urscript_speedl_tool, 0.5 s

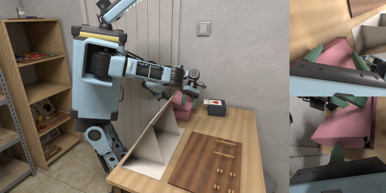R 150 516 1175, 69 67 29, -8 47 -88, 0. L 274 534 1094, -24 84 -49, -81 -45 -37, 92. Base. Camera 1418, -1 39 92, 100 3 0

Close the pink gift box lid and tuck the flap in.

speedl(in_tool([0.002, 0.024, 0.014, 0.00, 0.00, 0.00]), a=5) # right
rq_move(255) # right
speedl(in_tool([-0.003, -0.004, 0.005, 0.00, 0.00, 0.00]), a=5) # left
rq_move(41) # left
set_base([0.000, 0.000, 0.000])
